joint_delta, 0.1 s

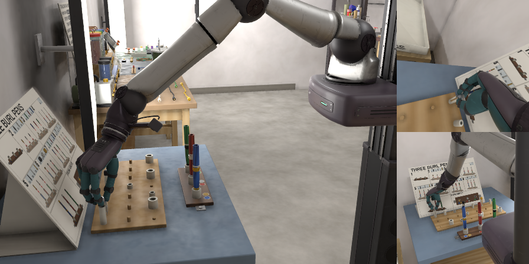R joints -22 71 -19 61 80 37 -95, 711 239 75, 5 4 -100, 61 79 7, 8, tips 15 35 124, 24 58 126, 6 58 125, -10 41 61, -21 40 55. Torso joints 818. Base. Camera 542 1093 514, -6 -95 -32, -100 7 -1

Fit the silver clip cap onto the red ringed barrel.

R485459473518481523535492t500504499i500498500m500497498r500500500l500501499 B500500500
